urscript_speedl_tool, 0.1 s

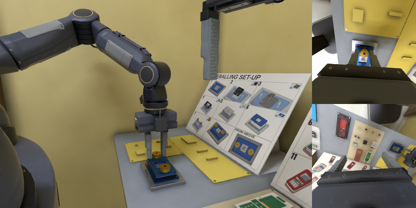R 112 0 191, 0 100 0, -67 0 75, 110. L -4 229 475, 0 100 0, 94 0 34, 32. Base. Camera 1078, 0 18 98, 100 2 0

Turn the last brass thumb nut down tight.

speedl(in_tool([0.000, 0.000, 0.000, 0.00, 0.00, 0.00]), a=5) # right
rq_move(0) # right
speedl(in_tool([0.002, 0.001, 0.008, 0.00, 0.00, -2.22]), a=5) # left
rq_move(180) # left
set_base([0.000, 0.000, 0.00])
